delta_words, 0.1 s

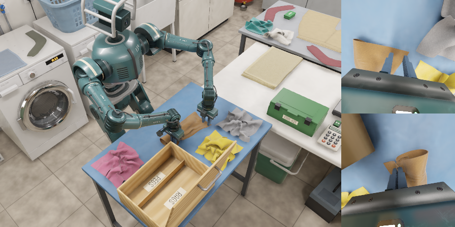R -27 1269 1019, 0 100 2, -73 -2 68, 3. L 159 1262 1155, -1 100 0, 75 1 -66, 27. Base. Camera 2084, -3 72 70, 100 4 0

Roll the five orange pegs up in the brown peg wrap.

R left 1 down 2 tipaway 0 open 3 L right 1 down 7 near 1 open 3 B500500500
